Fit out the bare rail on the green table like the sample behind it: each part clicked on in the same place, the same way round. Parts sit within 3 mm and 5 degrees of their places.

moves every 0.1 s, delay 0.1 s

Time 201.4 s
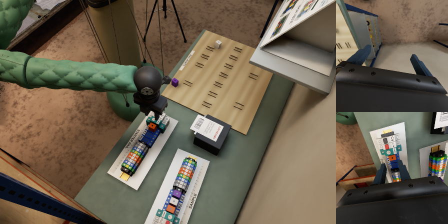C559 R491704362501600499588499452033e365636373 L625681552500600500574500568110e597573664

R524491538501502500503e530505492
R529504544500503500500
R529507544500503500500
R528509546500503500500
R527509546500503500500
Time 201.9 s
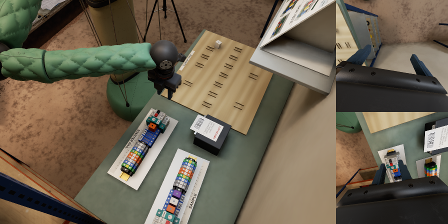C559 R504698381500600500586500448036e378639370 L626681552499600500574500568110e597574664

R527509546500503500500
R528509544500503499500
R529509545501503499500
R528509545501502500500
R529509546500502500500
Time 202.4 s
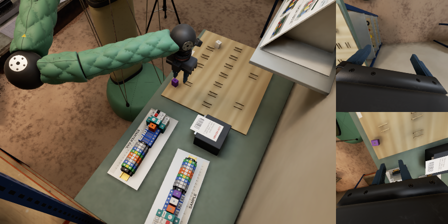C559 R519703406500600500583499444036e398649369 L625681552500600500574500568110e597573664

R528508544500503500503
R527508545500503499500e549516509
R528509546500503499500
R528508546500503500500
R528508545500503500500
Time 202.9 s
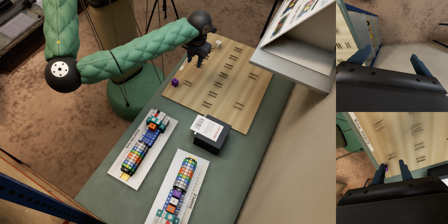C559 R536709431500600500580499439039e423658373 L625681552500600500574500568110e597573664

R529509546500503499500
R528509546500503499500
R528508545500503500500
R528508544500502500500
R528509546501502499500
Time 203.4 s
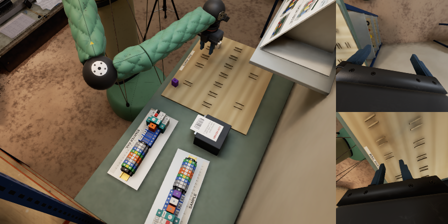C559 R551714455500600499576500435039e448667383 L625681552499600500574500568110e597573664

R527508545501503499503
R527508544500503500500
R526509542500503500500
R520513532500502499500
R512515521500501499500
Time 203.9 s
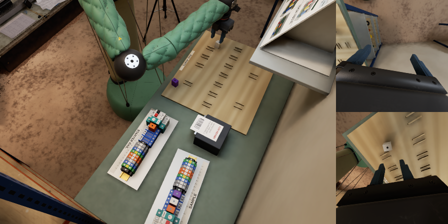C559 R567720479500600500573500431042e470674398 L625681552500600500574500568110e597574664

R505510510
hold
hold
hold
R499511500500501500500
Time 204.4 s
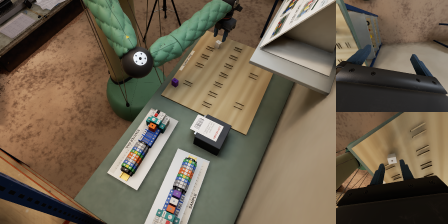C559 R570724485500600500572500431042e474676402 L625681552500600500574500568110e597574664

R500522500500502500500
R499524499500503500500
R499518499
R499511500
hold
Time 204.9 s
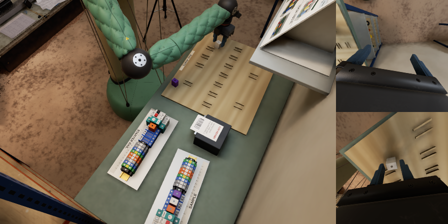C559 R571734484500600500570500428042e473680404 L626681552499600500574500568110e597574664

R498498500
R498498500500500500476
hold
hold
hold
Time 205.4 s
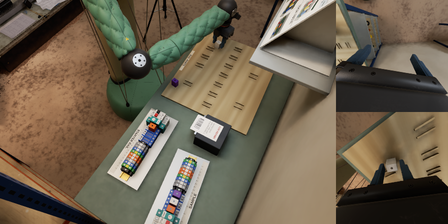C559 R571735484500600500570500428031e473680404 L625681552500600500574500568110e597574664

hold
hold
R499488500e504500502
R497478497
R488476484
R478481469500498500500
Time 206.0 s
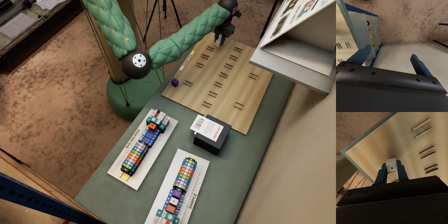C559 R570729483500600500570500428026e471678401 L625681552499600500574500568110e597574664

R471485459500497500500
R468487454500497500500
R468489454500497500500
R469490455500497500500
R468490454500497500500
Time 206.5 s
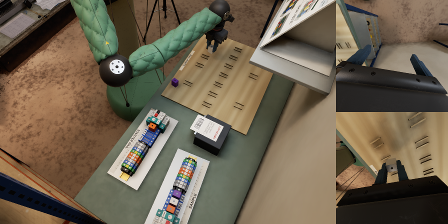C559 R555723460501600500573499432026e449670386 L625681552500600500574500568110e597574664

R468490454500497501500
R469490454500497501500
R469491455500497500500
R468491454500497500500
R468491454500497500500
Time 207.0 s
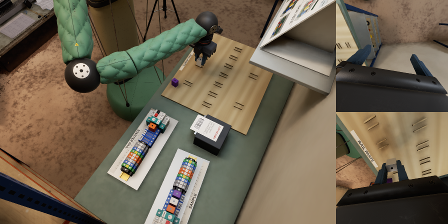C559 R541718438500600500577500436026e430663376 L625681552500600500574500568110e597573664

R468490453500497500500
R469490455499497500500
R468490454499497500500
R468491454500497500500
R468491453500497500500
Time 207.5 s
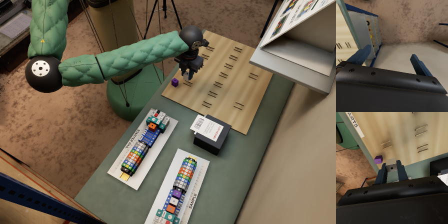C559 R523713410500600500581499441026e400651370 L625681552500600500574500568110e597573664

R468491454500497500500
R468491454500497500500
R468491454500497500500
R468491453499497500500
R468492453499497501500
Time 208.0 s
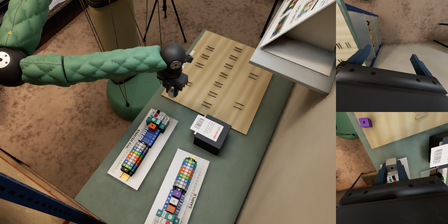C559 R506709385501600500584499446026e378642370 L625681552500600500574500568110e597573664

R469495455500497500500
R469498454500497500500
R469504455500497500500
R472510460500497500500
R478518470e492499503
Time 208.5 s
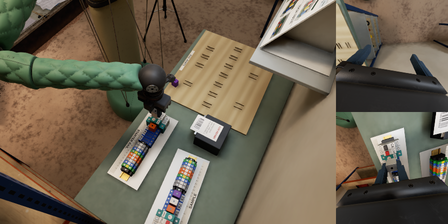C559 R490709360500600500587500451026e364637373 L625681552500600500574500568110e597574664

R487521483499499500500
R494515492
hold
hold
hold
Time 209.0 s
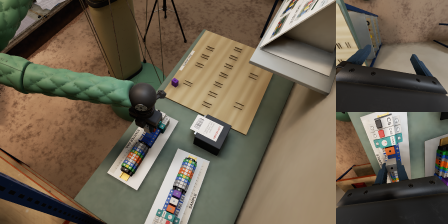C559 R486716353500600499588500452026e363637374 L625681552500600500574500568110e597573664

hold
hold
R499510501
R499520500501500500500
R500523500
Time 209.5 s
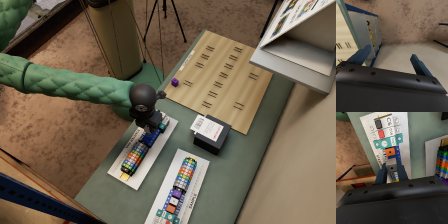C559 R486721353500600500588500452026e364639374 L625681552500600500574500568110e597574664

R499519500
R498512501
R498505501
R499503501
R499506501
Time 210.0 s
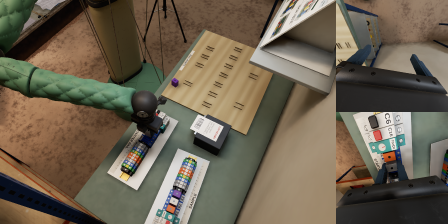C559 R486727353500600500588500452026e365641374 L625681552500600500574500568110e597573664

R499511500
R499514501
R498518501
R498519501
R498510501
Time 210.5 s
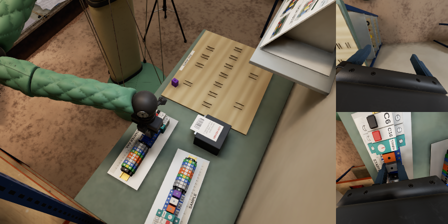C559 R486728353500600499588499452026e365642374 L625681553500600500574500568110e598575664

R498500501
R498498501
R498497501
hold
hold
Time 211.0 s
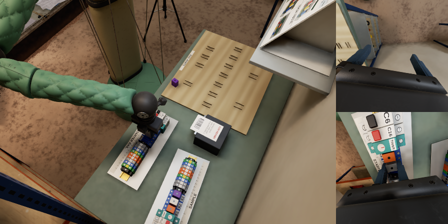C559 R486728353500600500588500452026e365642374 L625681552500600500574500568110e597574664

R499497501500500500510
R499497501500500500507
hold
hold
R498497501
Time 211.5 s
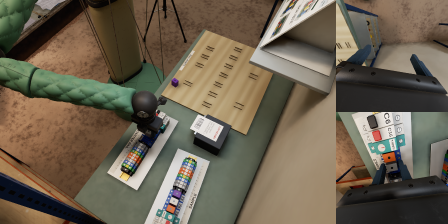C559 R486727353500600500588500452033e365642374 L625681552500600500574500568110e597573664

R499485501
R500469502
R501458507
R504455514500501500500e503486495
R510470528500502500503
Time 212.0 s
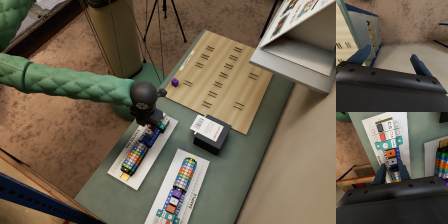C559 R487714355500600500588500452033e363638374 L625681552500600500574500568110e597573664

R516488540500503500500
R519502548501503500500
R520508549501503500500
R519510549500503500500
R518510548500503500500
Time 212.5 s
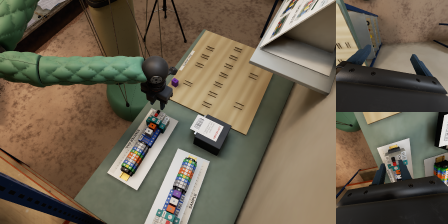C559 R496711378500600500585500447036e369640372 L625681552499600500574500568110e597574664

R517509549500503499500
R517509548500504499504e530516498
R518510548501504500500
R519510549501503500500
R517510546500503500500
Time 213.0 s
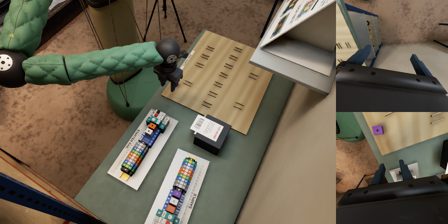C559 R506717404500600500581500442040e383648371 L625681552500600500574500568110e597573664

R516510543500503500500
R512513533
R507516523500501500500
R502510510
hold
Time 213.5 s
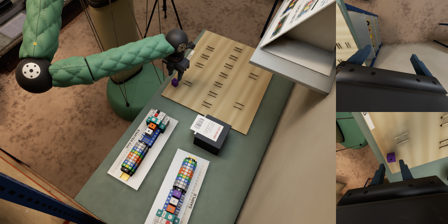C559 R514724422500600500579500439040e397659373 L625681552499600500574500568110e597574664

hold
R499499500
hold
hold
R499511500500502499500
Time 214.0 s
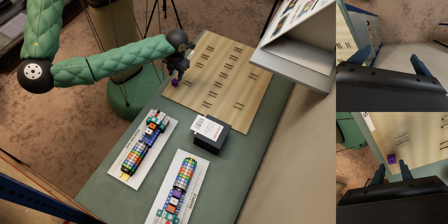C559 R514724422500600500579500439040e398659373 L625681552500600500574500568110e597574664

R498523500500504499500
R498525500500504500500
R499520500500503500500
R499511500
hold
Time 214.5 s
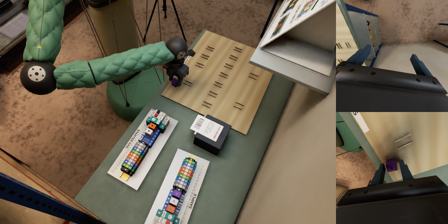C559 R514735422500600500576500434040e397664376 L625681552500600500574500568110e597574664

hold
R499498500500500500478
hold
hold
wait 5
R498489500
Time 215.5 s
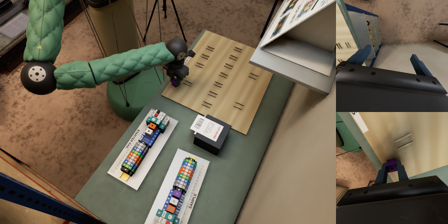C559 R514735422500600500576500434026e397664375 L625681552500600500574500568110e597574664

R497477498
R493469487500499499500
R487468474500498500500e485476492
R482470462500497500500e478472492
R479476454500496500500
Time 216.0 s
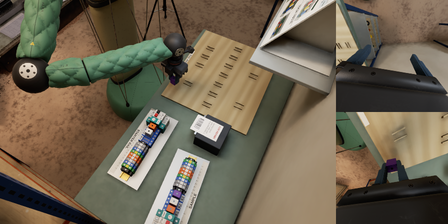C559 R511724417501600500576499436026e393657373 L625681552499600500574500568110e597574664

R478481451500496500500
R478484451500496500500
R478485450500496500500
R477486448500496500500
R477488450500496500500
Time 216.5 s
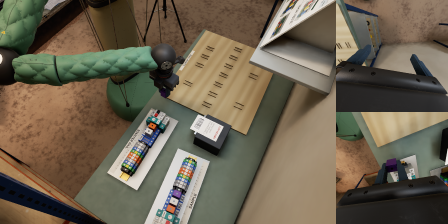C559 R501714390501600500581500441026e376645372 L625681552500600500574500568110e597574664

R477490450499496500500
R477491449499496500500
R477494449500496500500e488488501
R477500449500496500500e491491501
R479507454499496500500e495496501
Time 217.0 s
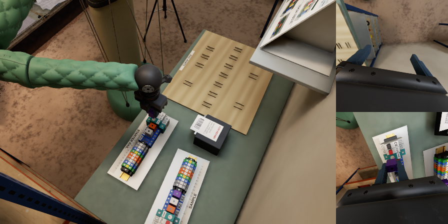C559 R489709363500600500585500448026e364637373 L625681552500600500574500568110e597574664

R485515467499497500500
R491520480
R495514492
hold
hold
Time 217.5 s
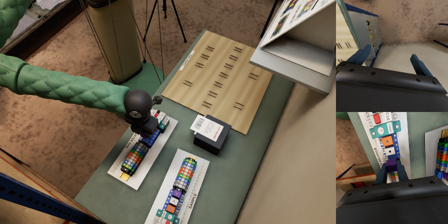C559 R483717347500600500588500452026e361636374 L625681552500600500574500568110e597574664

hold
R499499500
hold
R500505501
R501514501500499500500
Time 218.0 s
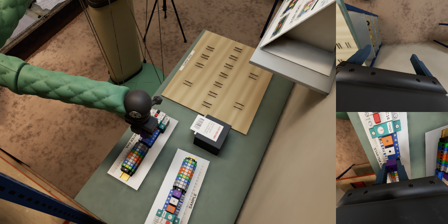C559 R483717347500600500587500452026e361636374 L625681552500600500574500568110e597574664

R501519501
R500519501
R499514502
R498508501
R498504500
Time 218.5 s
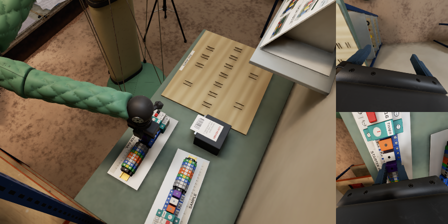C559 R483726347500600500588500452026e363640374 L625681552500600500574500568110e597573664

R499504500
R499507501
R499511501
R499515501
R499518501
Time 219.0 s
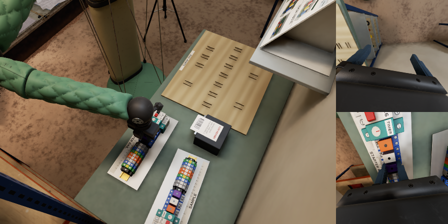C559 R483728347500600499588499452026e364641374 L625681552500600500574500568110e597574664

R499514501
R499503500
R499496501
hold
hold
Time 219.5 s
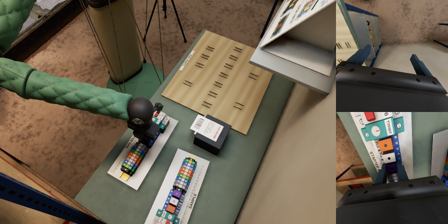C559 R483728347500600500588500452026e363641374 L626682551499600500574500568110e598575664

hold
hold
R500496501501500500510
R500496501501500500507
R499496501
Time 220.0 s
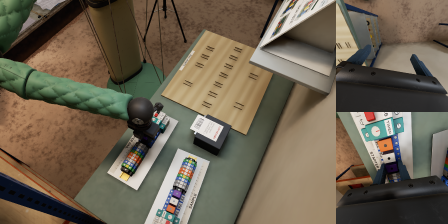C559 R483727347500600500588500452034e363641374 L625681552500600500574500568110e597573664

hold
R499492500
R499480500
R499467501500500500504
R499460505
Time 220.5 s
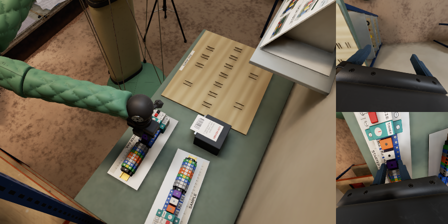C559 R483719348500600500588500452033e362638374 L625681552500600500574500568110e597574664

R500458513500500500519
R502460523e500487497
R504465531500499500518
R504469535
R503477533500500500510
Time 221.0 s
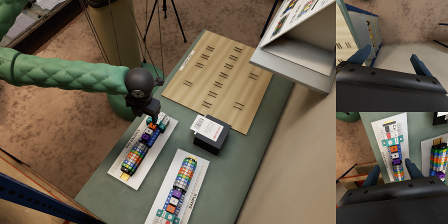C559 R485700360500600500588500453070e359632374 L625681552500600500574500568110e597574664

R503481527
R501487519
R500494509
hold
hold
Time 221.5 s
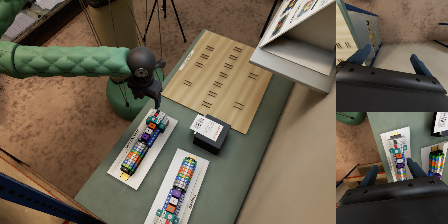C559 R486694369500600500588500453080e360631373 L625681552500600500574500568110e597574664

hold
hold
hold
hold
hold
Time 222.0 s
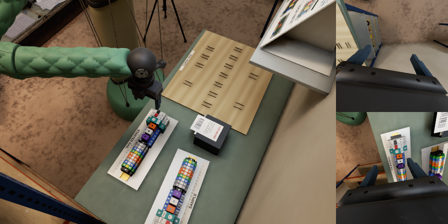C559 R486695369500600500588500453080e360631373 L625681552500600500574500568110e597574664

hold
hold
hold
hold
hold
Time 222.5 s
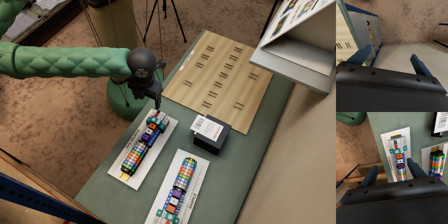C559 R486695369500600500588500453080e360631373 L625681552500600500574500568110e597574664

done
